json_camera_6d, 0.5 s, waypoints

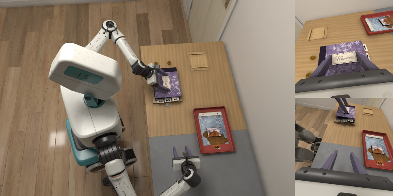R 177 275 1291, -7 -29 95, 100 -7 5, 54. L 121 -99 1498, 66 26 70, 9 90 -42, 99. Base. Camera 2193, 1 -42 -91
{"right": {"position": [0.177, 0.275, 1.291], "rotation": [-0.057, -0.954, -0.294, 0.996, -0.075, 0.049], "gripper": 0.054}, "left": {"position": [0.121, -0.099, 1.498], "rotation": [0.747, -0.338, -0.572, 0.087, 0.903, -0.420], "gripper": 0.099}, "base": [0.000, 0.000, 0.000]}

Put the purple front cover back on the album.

{"right": {"position": [0.177, 0.275, 1.291], "rotation": [-0.059, -0.954, -0.292, 0.996, -0.076, 0.045], "gripper": 0.054}, "left": {"position": [0.121, -0.095, 1.508], "rotation": [0.751, -0.334, -0.570, 0.081, 0.903, -0.422], "gripper": 0.089}, "base": [0.000, 0.000, 0.000]}
